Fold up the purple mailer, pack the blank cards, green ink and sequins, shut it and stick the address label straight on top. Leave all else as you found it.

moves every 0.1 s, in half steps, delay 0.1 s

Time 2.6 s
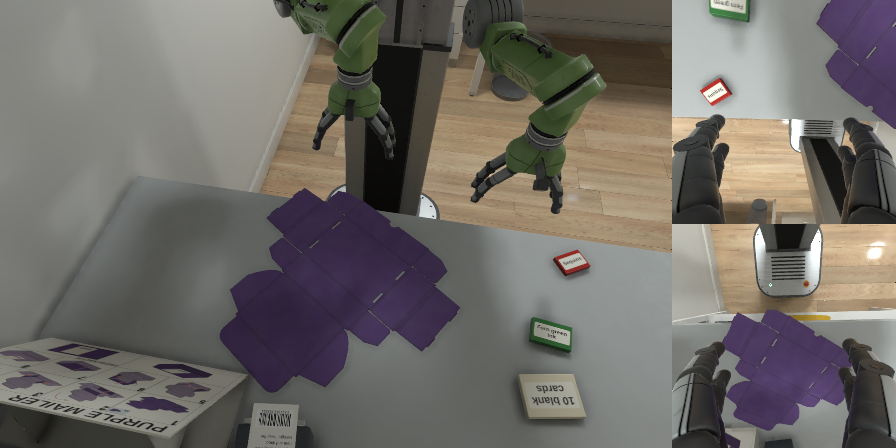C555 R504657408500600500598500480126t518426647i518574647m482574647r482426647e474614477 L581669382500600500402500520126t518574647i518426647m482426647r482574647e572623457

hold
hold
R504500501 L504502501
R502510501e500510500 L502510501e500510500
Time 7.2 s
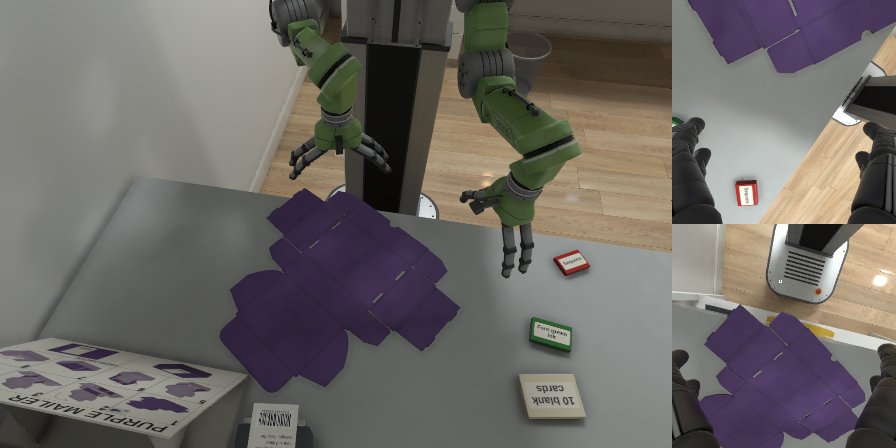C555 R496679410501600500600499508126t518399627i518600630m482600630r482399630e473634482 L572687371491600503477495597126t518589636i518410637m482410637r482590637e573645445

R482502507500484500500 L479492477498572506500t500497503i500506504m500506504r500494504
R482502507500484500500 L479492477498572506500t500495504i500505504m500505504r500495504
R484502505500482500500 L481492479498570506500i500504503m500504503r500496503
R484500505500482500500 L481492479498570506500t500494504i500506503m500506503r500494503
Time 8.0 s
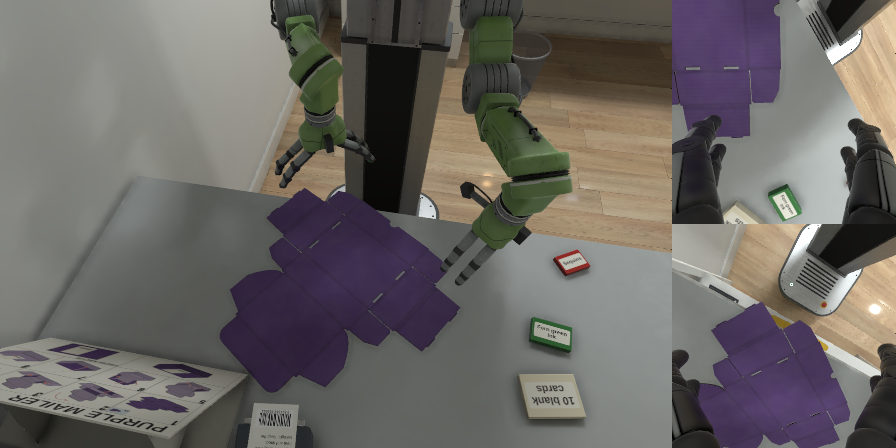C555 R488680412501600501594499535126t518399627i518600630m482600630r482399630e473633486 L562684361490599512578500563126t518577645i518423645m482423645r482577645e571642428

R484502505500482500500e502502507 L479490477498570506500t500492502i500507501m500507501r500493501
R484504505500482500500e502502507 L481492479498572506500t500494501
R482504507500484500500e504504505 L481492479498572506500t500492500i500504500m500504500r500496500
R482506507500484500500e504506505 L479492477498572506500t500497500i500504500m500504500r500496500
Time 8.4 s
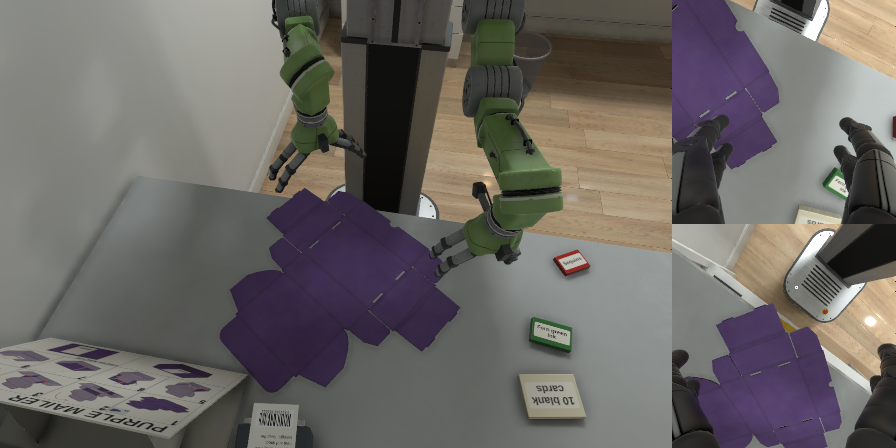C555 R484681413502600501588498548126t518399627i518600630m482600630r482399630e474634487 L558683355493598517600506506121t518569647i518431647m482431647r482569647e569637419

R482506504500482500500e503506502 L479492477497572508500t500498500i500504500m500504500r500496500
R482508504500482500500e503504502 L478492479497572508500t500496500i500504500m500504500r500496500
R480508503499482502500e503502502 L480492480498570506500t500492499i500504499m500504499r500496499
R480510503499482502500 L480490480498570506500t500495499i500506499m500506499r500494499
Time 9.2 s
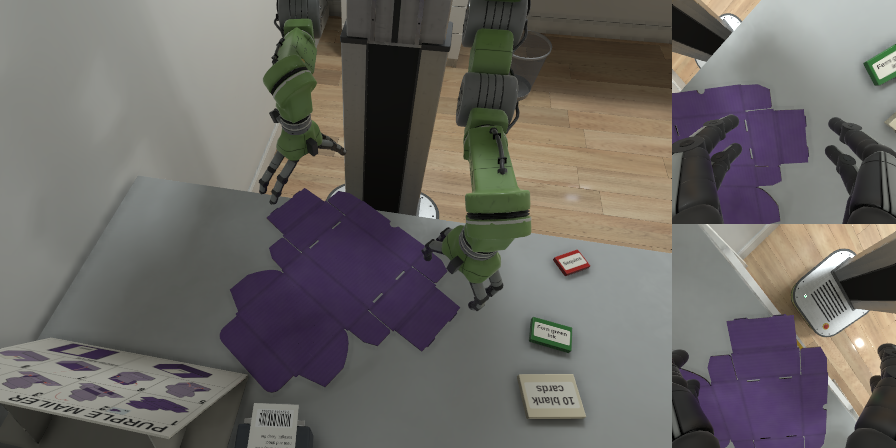C555 R476686413501600501573498568126t518399627i518600630m482600630r482400630e475636489 L549680345502599517555513418098t518557647i518443647m482443647r482558647e563633409

R488522499500492500500 L480492480498572506500t500494500i500505500m500505500r500495500
R490524497 L479492477497572508500t500497500i500505500m500506500r500494500
R491522496499498502500 L479494477497572508500t500493500i500506500r500494500
R494522495 L478498479498572506500t500492500i500505500m500505500r500495500
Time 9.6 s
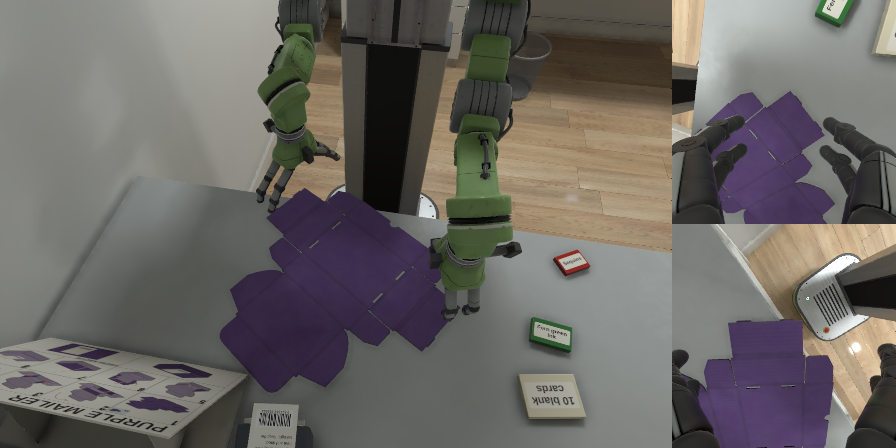C555 R473691412502600502570498571126t518399627i518600630m482600630r482400630e476637488 L545678339505599513502513401086t518551647i518449646m482449646r482551646e560634405

R495524496 L478502479498572506500t500493500i500505500m500505500r500495500
R495524496 L476506475497570508500t500501500i500505500m500505500r500495500
R494524495 L473524473497568508500t500501500i500505500m500505500r500496500
R494524495 L472544470496562505500t500499500i500503500m500503500
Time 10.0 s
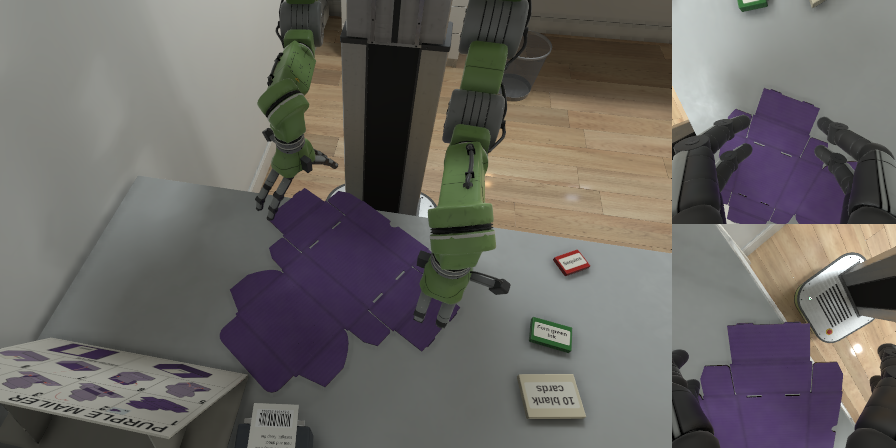C555 R472697411501600502570498572126t518399627i518600630m482600630r482400630e476640487 L539680333506599509450511414074t518545647i518455646m482455646r482545646e557636400

R495522496 L471570472496538505500
R495520496 L475584477496514502500t500494500i500511500m500511500r500489500
R497512498 L488556486497504500500t500489499i500518498m500518498r500481498
Lt500501500i500498500m500498500r500501500e499480502
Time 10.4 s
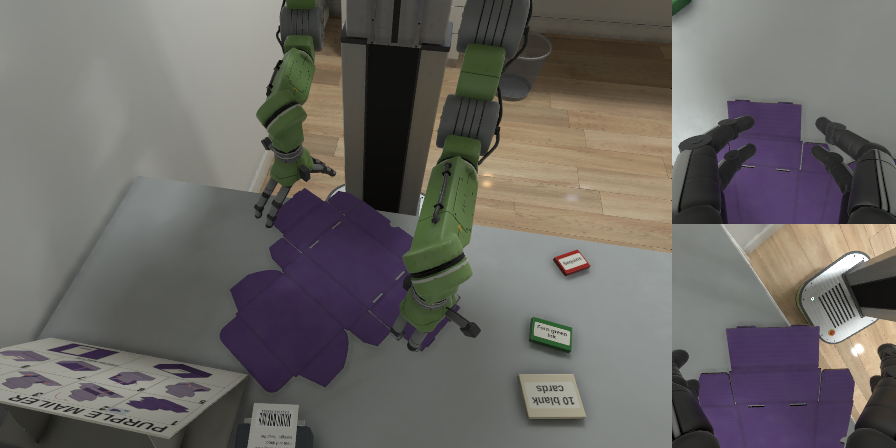C555 R470702410501600502570498572126t518399627i518600630m482600630r482400630e476642486 L534695327507599508430510429063t518541647i518462646m482462646r482538646e554636397

L500500503t500504500
Lr500511501
hold
Le500480503
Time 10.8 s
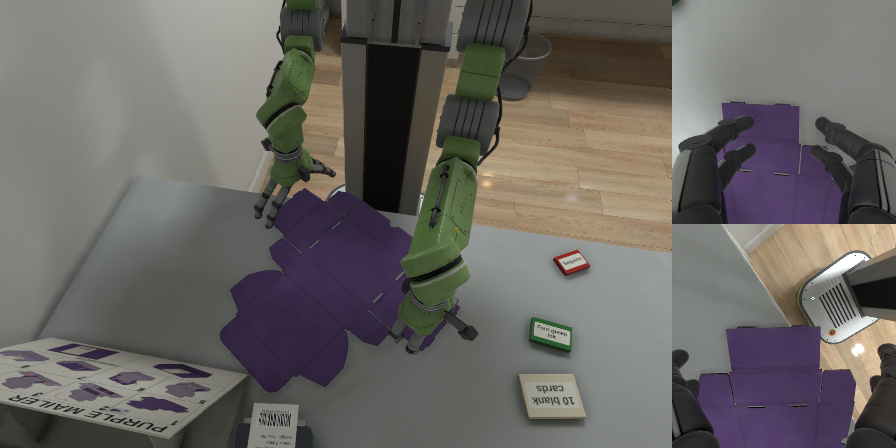C555 R470702410501600501570498572126t518399627i518600630m482600630r482400630e476642486 L534696327506600507430509429068t518542646i518458646m482458646r482541647e553636397

Le500480503
L500498503
R500500503
Le500480503
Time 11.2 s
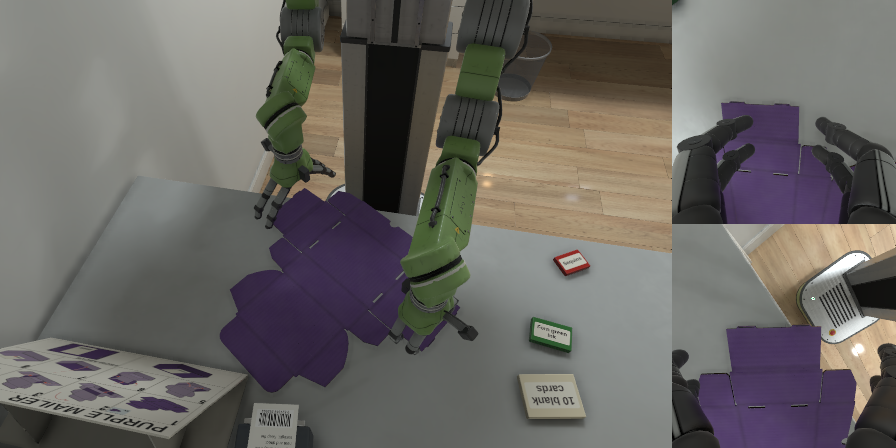C555 R470702409501600501570498572126t518399627i518600630m482600630r482400630e476642486 L534696327506600506430509429069t518543646i518457646m482458646r482542647e553636397

hold
hold
R500516503 L499516504
R501534506 L500534507
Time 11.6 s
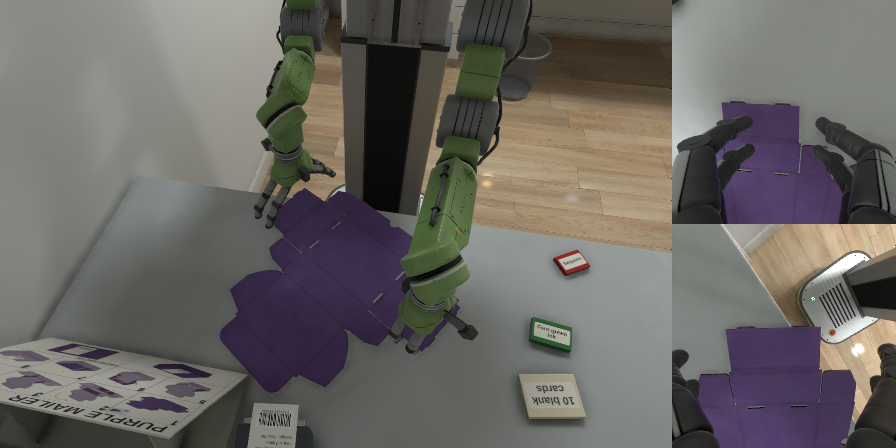C555 R470702410501600501570498572126t518399627i518600630m482600630r482400630e476642486 L534696327506600506430509429069t518543646i518457646m482457646r482542647e553636397

R501540508 L499540509
R502538507498500499500 L500536507
R502532507 L502530507
R504526508 L506524509
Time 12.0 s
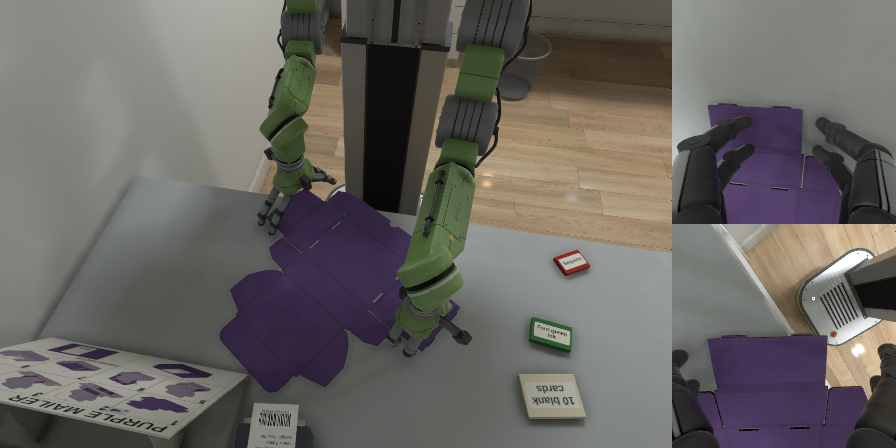C555 R471711411501600501570498572126t518399627i518600630m482600630r482400630e476644487 L533705329506600507430509429069t518543646i518457646m482457646r482542647e553637398

R509514511 L511514513
R513508517501498498500r500499499 L515504521499498502500
R505506516503490500500 L523504539500492500500
R495504514503484500500 L528504553501484498500
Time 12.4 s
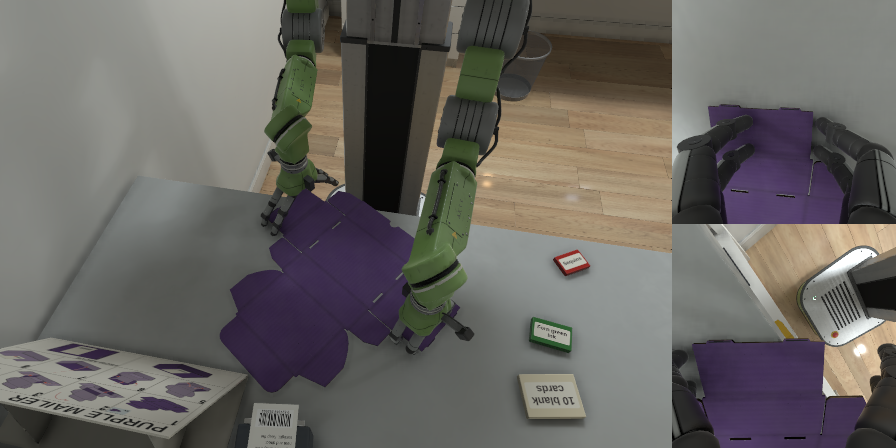C555 R472713412501600500569500573126t518399627i518600630m482600630r482397628e476645489 L535707332505600506431508428069t518543646i518457646m482457646r482544646e555640401

R490502510502480497500 L528504560501480498500
R489502509502478497500 L530502561501482498500r500498500
R488504506504478498500t500499500r500501501 L530502561501482498500r500497500
R488504506504478498500 L528502560504480498500
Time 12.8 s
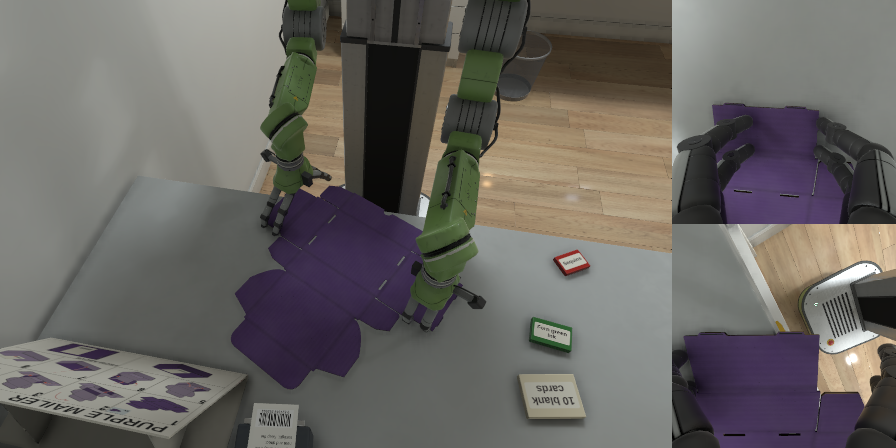C555 R469713414501600500558500582126t519399627i518600630m482600630r482397628e477644491 L541707344504600505442507419069t518543646i518457646m482457646r482544646e560649413

R488504506504478498500 L528502560504480498500
R486502505503478500500 L528502560503482500500
R486502505503478500500r500503502 L528502560503482500500
R488502506504478498500t500501500 L528502560503482500500r500498501
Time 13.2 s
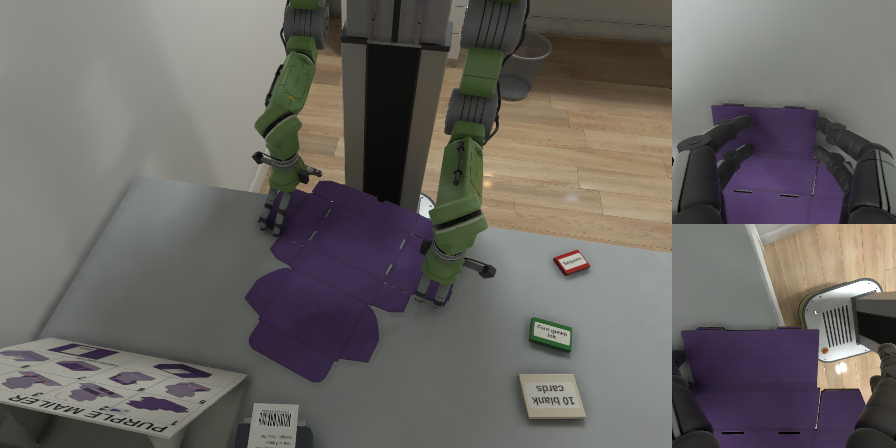C555 R466714415501600500544500590126t519398627i518600630m482600630r482396627e478644491 L547707357503600506454507411069t518543646i518457646m482457646r482543646e564655425

R488502506504478498500 L528502560501482498500
R490504507504478501500 L528502560501480498500
R489504509504478501500r500502501 L530502561504480498500r500497500
R489504509504478498500t499500500 L530504561504480498500
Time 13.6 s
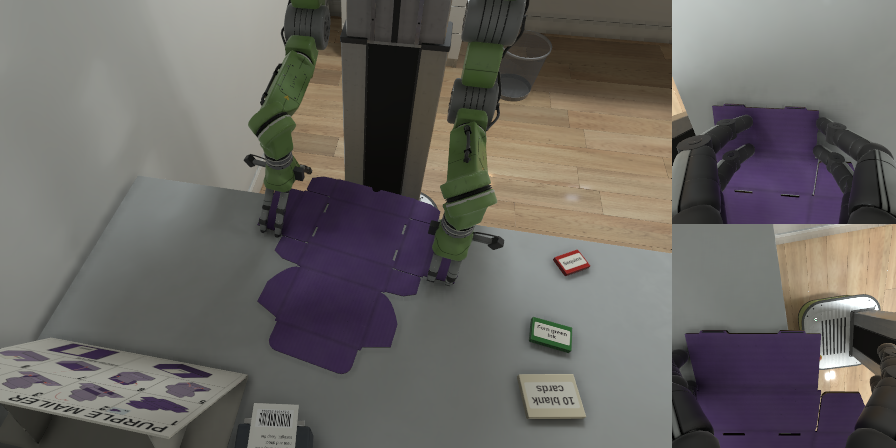C555 R463713415500600500530500595126t519400627i518600630m482600630r482398628e479643490 L553707370502600506467507406069t518543646i518457646m482457646r482543647e568659438

R493504510504482498500 L528504560503482500500r500497500
R496504512504486501500 L527502557503482500500
R499504514504490501500r500501501 L522502548501488498500
R501504516t500499500 L513502537501494498500
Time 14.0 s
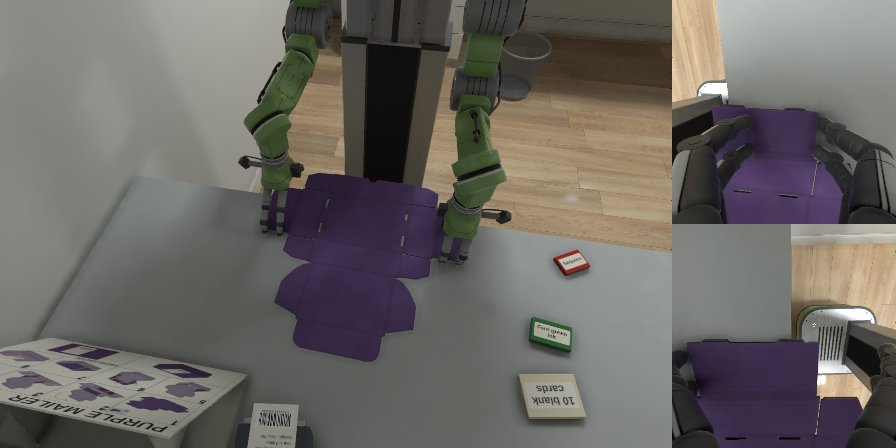C555 R461713416500600500519500598126t518399627i518600630m482600630r482398629e480643491 L558707382501600507480507402069t518543646i518457646m482457646r482542647e571660450

R503504512 L506502519r500499500
L502502507
hold
Rr500503503 Lr500499500
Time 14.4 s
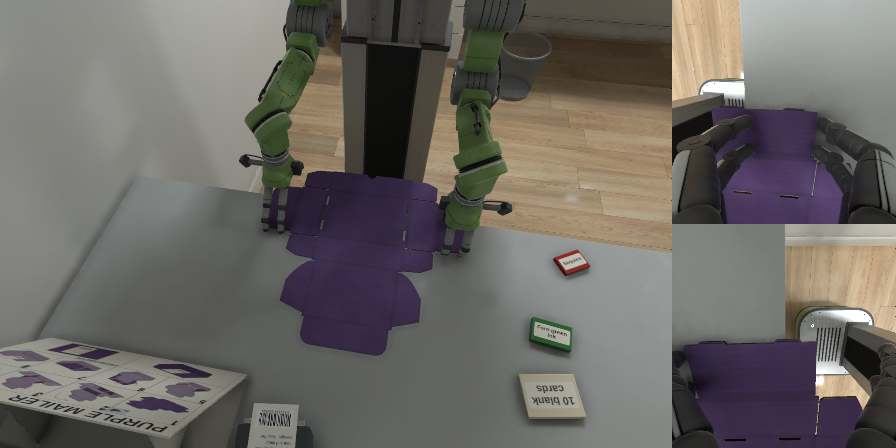C555 R461713418500600500518500598126t518398627i518600630m482600630r482396627e480643492 L559707385501600507482507402069t518543646i518457646m482457646r482542647e572660455

R499498502t501502501r500504503 L501498498
R497472483 L499472482r500500501
R494448458 L495448459501498498500
R486458431503498500500r500500499 L488458435r500501500
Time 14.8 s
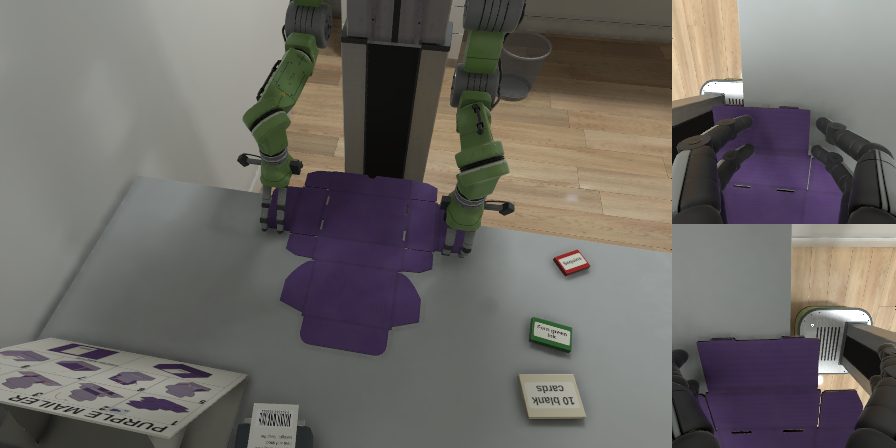C555 R461709415500600501518499598126t519399627i518600630m482600630r482400630e479642490 L559703382501600507482508402069t518543646i518457646m482457646r482542647e572660452

R482484413t500499500r500498499e487504451 L483482415e484476414
R481494404e477502406 L481494407
R481494404e476496403 L482494405
R483494408 L481494407e484476414
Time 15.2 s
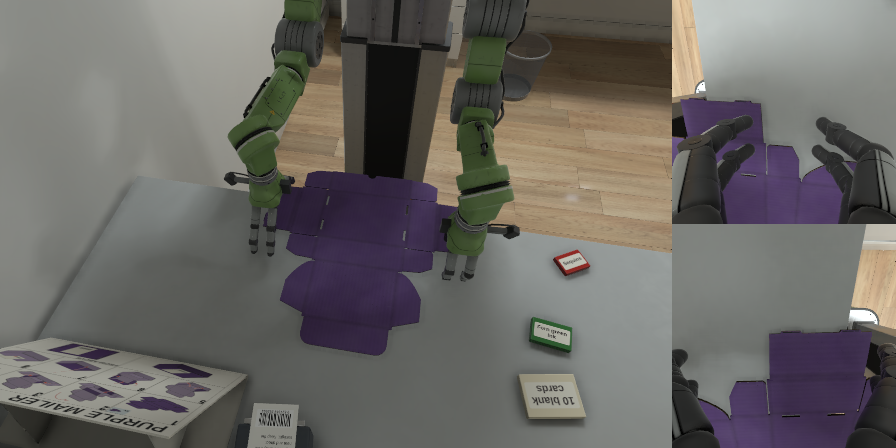C555 R457706396501600503517497598126t519399627i518600630m482600630r482398629e475642472 L555699364502600509483509402069t518543646i518457646m482457646r482542647e568655434

R483492411 L482492410
R482492410 L483492411
R483494415 L484494417
R489494447 L491494449
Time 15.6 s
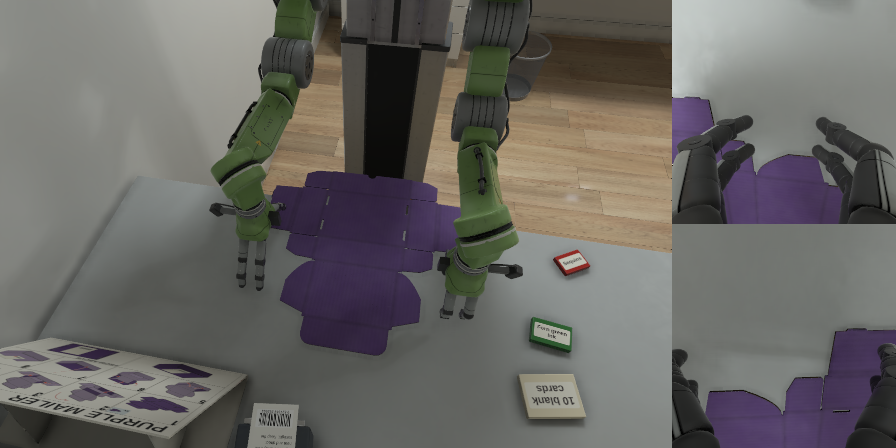C555 R453704373501600503517497598126t519398627i518600630m482600630r482398629e469639447 L551698341502600509483510402069t518543646i518457646m482457646r482542647e564646410

L496496485
hold
hold
hold
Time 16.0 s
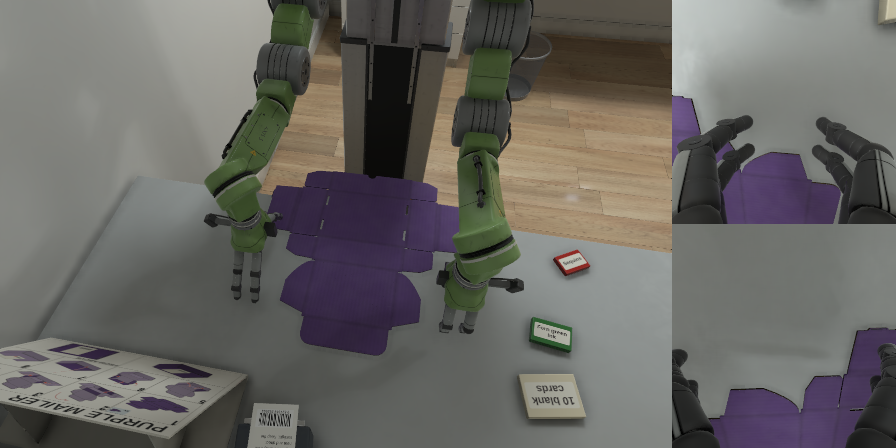C555 R452704371501600502517498598126t519398627i518600630m482600630r482398629e469639445 L551698339502600508483509402069t518543646i518457646m482457646r482542647e564646409

R500502500
L500502497
hold
L500500503
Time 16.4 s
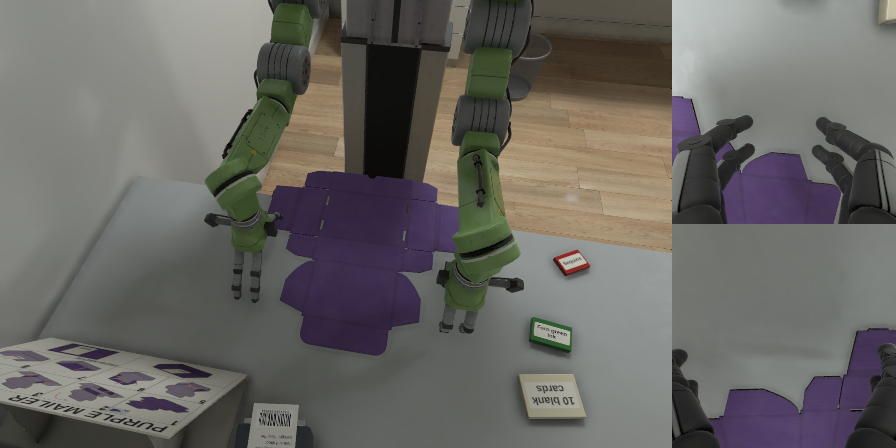C555 R452704371501600502517498598126t519398627i518600630m482600630r482398629e469639445 L551698338502600508483508402069t518543646i518457646m482457646r482542647e563646409

hold
hold
hold
B496500500
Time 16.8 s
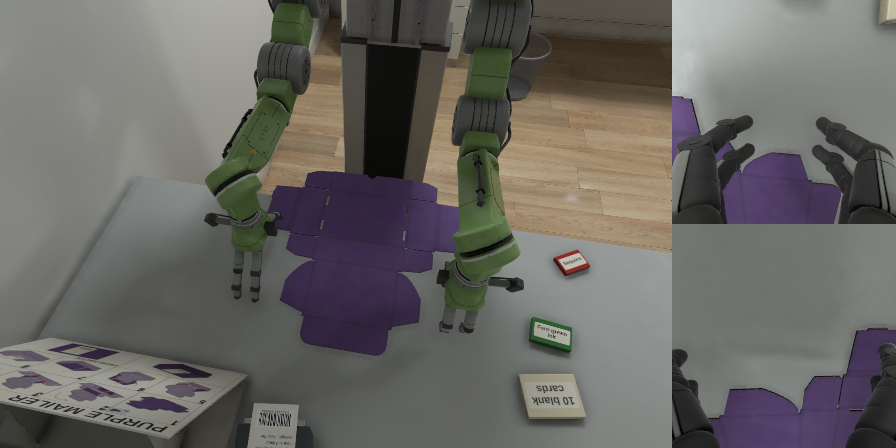C555 R452704371501600502517498598126t519398627i518600630m482600630r482398629e469639445 L551698339502600508483508402069t518543646i518457646m482457646r482542647e564646409

B486500500
B472499500
B458499500
B448499500
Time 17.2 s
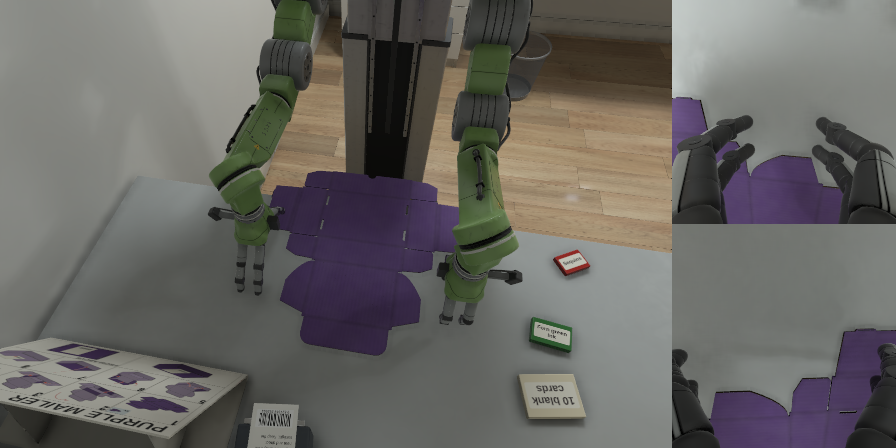C555 R454705378501600503517497598126t519398627i518600630m482600630r482398629e470639452 L552699345502600509483509402069t518543646i518457646m482457646r482542647e565646415

B443500499
B443500499
B448499500
B457499500
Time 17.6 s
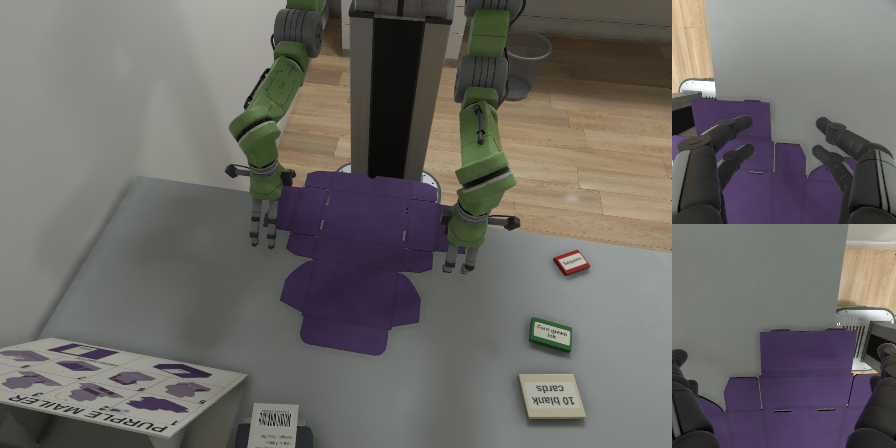C555 R459703405501600502517498598126t519398627i518600630m482600630r482398629e475639475 L557697372502600507483508402069t518543646i518457646m482457646r482542647e569646439

B469500500
B483500500
hold
hold
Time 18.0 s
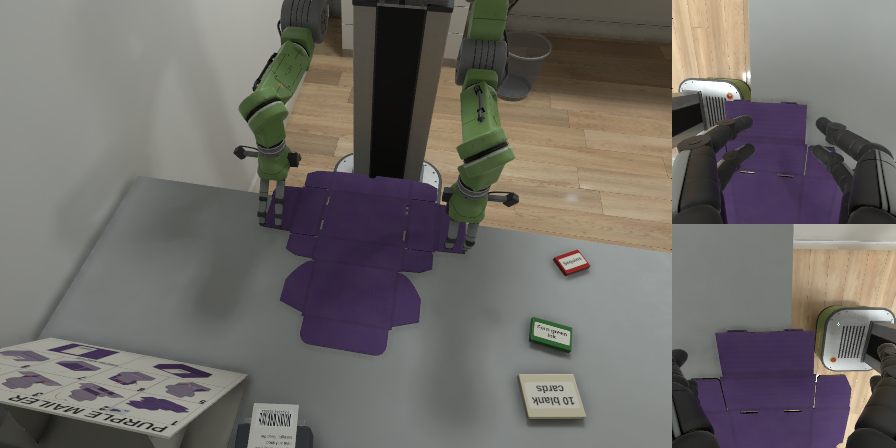C555 R461704416501600502517498598126t519399627i518600630m482600630r482398629e477639489 L559698383502600508483508402069t518543646i518457646m482457646r482542647e572646452

hold
hold
hold
hold
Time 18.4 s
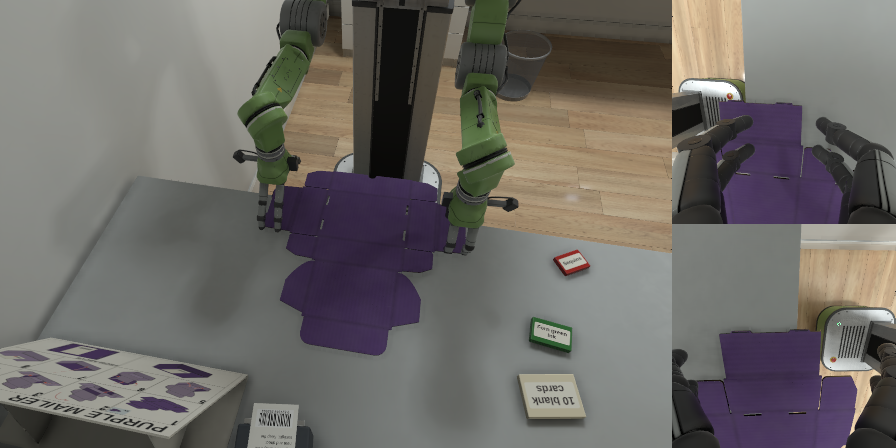C555 R460705414501600502517498598126t519398627i518600630m482600630r482398629e477639489 L559699381502600508483509402069t518543646i518457646m482457646r482542647e572646452

hold
hold
hold
hold
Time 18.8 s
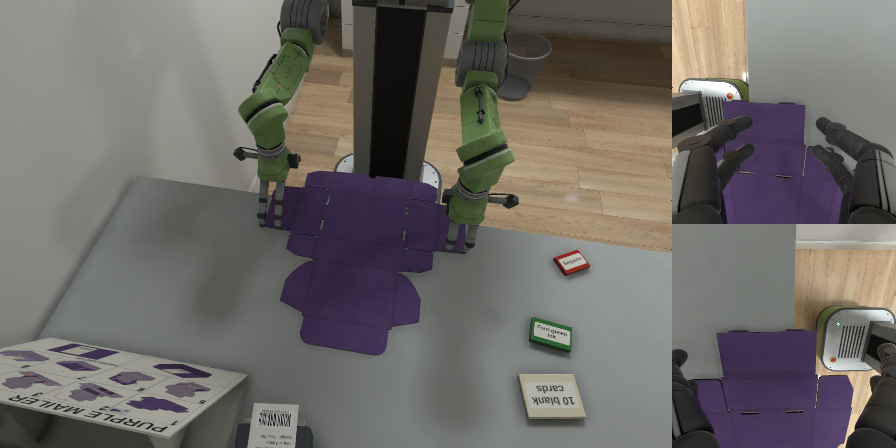C555 R461704415501600502517498598126t519398627i518600630m482600630r482398629e477639489 L559698382502600508483508402069t518543646i518457646m482457646r482542647e572646452

R489488495500516500500 L465500521497500500500t500499500i500501500m500501500r500499500
R479474487499532502500 L428500541t500492500i500511499m500511499r500489499
R473470483499536502500 L412502549494500501500t500498500i500502500m500502500r500498500
R473472483500536500500 L413502548t500495500i500505500m500505500r500495500
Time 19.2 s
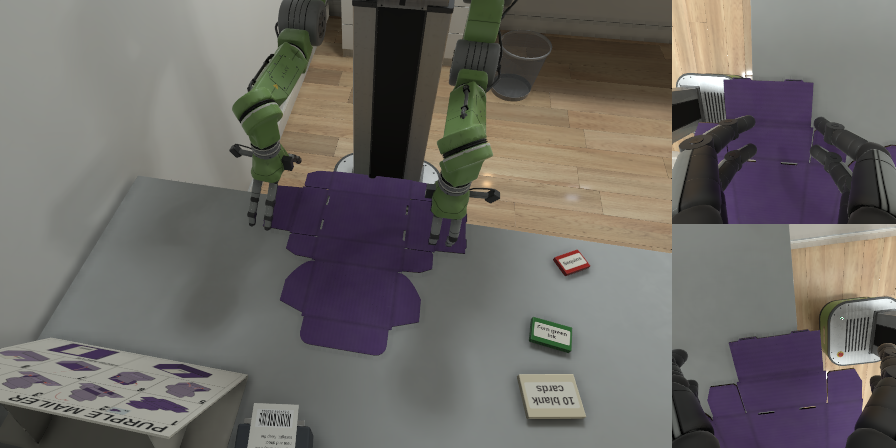C555 R458701412500600502532498595126t519399627i518600630m482600630r482398629e476638487 L549699387502600506483506402060t518539646i518463646m482463646r482537646e569647456

R473474483500536500500 L415502545496500502500t500495500i500505500m500505500r500496500
R474474481499536502500 L416502543496502502500t500493500i500505500m500505500
R477472481499536502500 L417504546496502502500i500505500m500505500r500495500
R477470483500536500500 L417504546496500502500t500495500i500505500m500505500r500495500
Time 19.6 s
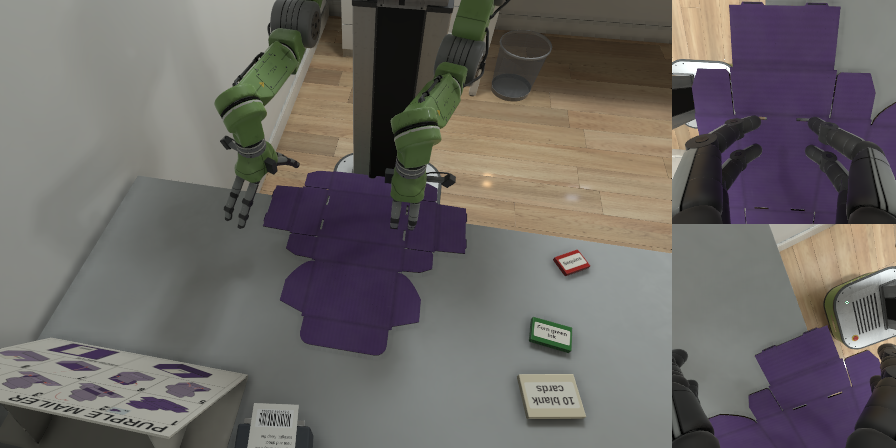C555 R451695407501600501560499580126t519399627i518600630m482600630r482398629e473635481 L527700398501600502482502402049t518532647i518467646m482467646r482533646e562650464

R475472484500536500500 L415502545498500503500t500495500r500495500
R476474482499536502500 L414504543498500503500t500495500i500504500m500504500r500495500
R476472482499536502500 L421516537t500493498i500510498m500510498r500490498
R476472482499536502500 L439526530t500485495i500523493m500523493r500478493
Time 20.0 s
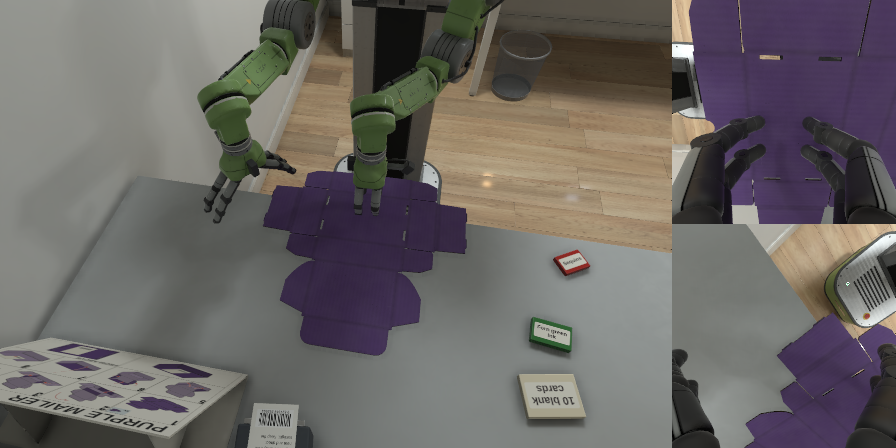C555 R446690404501600501578499563126t519399627i518600630m482600630r482398629e470633477 L510701406501600500482500402039t518527646i518472646m482472646r482527646e557649467

R476472482500536500500 L467532518t500498500i500502500m500502500r500497500
R476472482500534500500 L490532507498500503500t500506502i500493502m500493502r500507502
R479470482499534502500 L502520507485500504500i500488504m500488504r500512504
R479472482499536502500 L506506509471500506500
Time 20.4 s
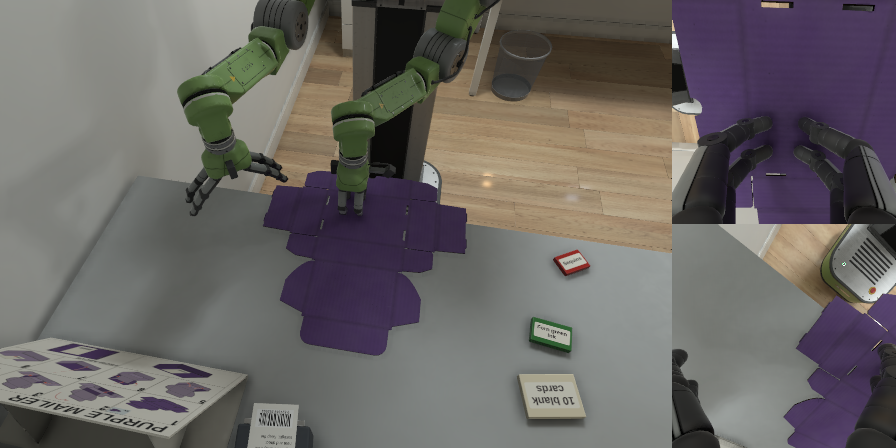C555 R440684399501600501592499539126t519399627i518600630m482600630r482398629e467629472 L503708409500600498482498402030t518524646i518478645m482478645r482522646e554649468

R477470483499536502500 L506506512464500508500m500495502
R479472485499534502500 L506506512462500507500i500495502r500503501
R487484491499520502500 L506508512462500507500m500494501
R495494496500506500500 L506508509462500507500i500495501m500494501
